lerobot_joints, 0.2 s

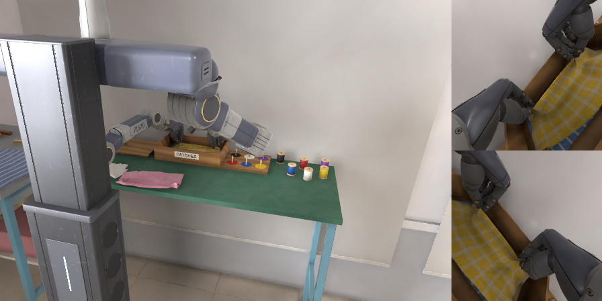R joints 24 58 -82 58 25 -30 34, 705 -91 49, 33 0 -94, 88 35 31, 0, tips 15 36 123, 22 48 125, 5 46 125, -12 47 121, -28 49 109. L joints -7 37 -5 58 7 -39 -12, 703 77 49, 34 0 -94, -89 34 -32, 0, tips 15 -42 124, 24 -49 125, 5 -46 124, -13 -47 122, -27 -49 109. Torso joints 597. Base. Camera -643 -456 631, 89 20 -40, 24 -97 4
{"right_j1.pos": 23.6, "right_j2.pos": 58.5, "right_j3.pos": -82.4, "right_j4.pos": 57.9, "right_j5.pos": 24.9, "right_j6.pos": -30.1, "right_j7.pos": 34.3, "right_grip.pos": 0, "right_thumb_x.pos": 15.3, "right_thumb_y.pos": 35.8, "right_thumb_z.pos": 123.5, "right_index_x.pos": 22.1, "right_index_y.pos": 47.8, "right_index_z.pos": 124.7, "right_middle_x.pos": 4.7, "right_middle_y.pos": 45.8, "right_middle_z.pos": 125.0, "right_ring_x.pos": -12.1, "right_ring_y.pos": 47.1, "right_ring_z.pos": 121.5, "right_little_x.pos": -28.0, "right_little_y.pos": 49.0, "right_little_z.pos": 109.5, "left_j1.pos": -7.2, "left_j2.pos": 37.0, "left_j3.pos": -5.4, "left_j4.pos": 58.1, "left_j5.pos": 6.5, "left_j6.pos": -39.0, "left_j7.pos": -11.7, "left_grip.pos": 0, "left_thumb_x.pos": 14.7, "left_thumb_y.pos": -41.7, "left_thumb_z.pos": 124.3, "left_index_x.pos": 24.1, "left_index_y.pos": -49.3, "left_index_z.pos": 125.3, "left_middle_x.pos": 4.6, "left_middle_y.pos": -45.8, "left_middle_z.pos": 123.8, "left_ring_x.pos": -12.6, "left_ring_y.pos": -46.9, "left_ring_z.pos": 122.0, "left_little_x.pos": -27.2, "left_little_y.pos": -48.6, "left_little_z.pos": 109.5, "t1.pos": 596.9, "forward.pos": 0.0, "left.pos": 0.0, "turn_left.pos": 0.0}

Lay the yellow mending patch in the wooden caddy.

{"right_j1.pos": 23.6, "right_j2.pos": 57.7, "right_j3.pos": -82.1, "right_j4.pos": 57.5, "right_j5.pos": 23.5, "right_j6.pos": -29.1, "right_j7.pos": 34.8, "right_grip.pos": 0, "right_thumb_x.pos": 16.8, "right_thumb_y.pos": 50.6, "right_thumb_z.pos": 118.3, "right_index_x.pos": 20.3, "right_index_y.pos": 38.0, "right_index_z.pos": 120.9, "right_middle_x.pos": 4.3, "right_middle_y.pos": 42.7, "right_middle_z.pos": 122.3, "right_ring_x.pos": -12.1, "right_ring_y.pos": 47.1, "right_ring_z.pos": 121.5, "right_little_x.pos": -27.9, "right_little_y.pos": 49.5, "right_little_z.pos": 109.5, "left_j1.pos": -7.1, "left_j2.pos": 37.1, "left_j3.pos": -5.5, "left_j4.pos": 57.2, "left_j5.pos": 6.7, "left_j6.pos": -38.1, "left_j7.pos": -12.0, "left_grip.pos": 0, "left_thumb_x.pos": 17.6, "left_thumb_y.pos": -60.1, "left_thumb_z.pos": 116.4, "left_index_x.pos": 20.0, "left_index_y.pos": -38.4, "left_index_z.pos": 121.0, "left_middle_x.pos": 4.8, "left_middle_y.pos": -43.1, "left_middle_z.pos": 122.3, "left_ring_x.pos": -12.6, "left_ring_y.pos": -46.8, "left_ring_z.pos": 122.0, "left_little_x.pos": -27.1, "left_little_y.pos": -48.6, "left_little_z.pos": 109.5, "t1.pos": 597.0, "forward.pos": 0.0, "left.pos": 0.0, "turn_left.pos": 0.0}
